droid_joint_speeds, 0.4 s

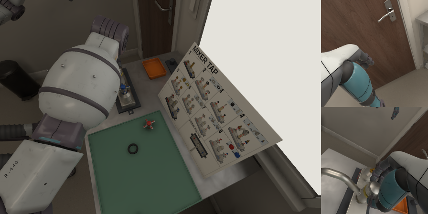R joints 138 48 -90 101 116 -65 -29, 726 -99 144, 0 -1 -100, 17 98 -1, 37, tips 21 29 153, 34 86 154, 9 86 155. L joints 91 67 -19 108 69 -97 24, 706 475 205, 0 0 -100, -100 0 0, 119, tips 22 14 152, 30 -130 154, 6 -130 154. Torso joints 277. Base. Camera 691 -611 618, 23 47 -85, 91 -41 2

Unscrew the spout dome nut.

[0.34, 0.09, -0.34, 0.42, -0.96, 0.24, 1.96, 0.67, 0.000, 0.000, 0.000, 0.000, 0.000, 0.000, 0.000, 0.000, 0.000, 0.01, 0.00, 0.00, 0.00, 0.00, -0.01, 0.00, 0.00, 0.000, 0.000, 0.000, 0.000, 0.000, 0.000, 0.000, 0.000, 0.000, -0.002, 0.000, 0.000, 0.000]
